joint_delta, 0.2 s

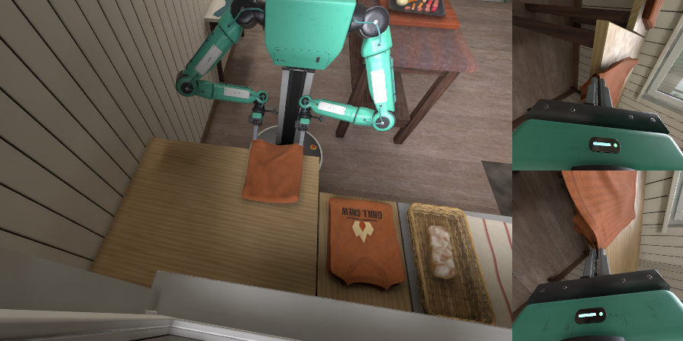R joints 36 43 -119 125 -40 -94 23, 327 -174 831, 85 1 -53, 53 0 85, 4. L joints 30 27 -112 118 -36 -101 16, 322 67 827, 85 1 -53, 53 0 85, 3. Torso joints 760. Base. Camera 1129 -15 1871, -50 -10 -86, -17 98 -1

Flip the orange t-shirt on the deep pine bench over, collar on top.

R517513511539536500476496 L513506516539535490475502 B500500500
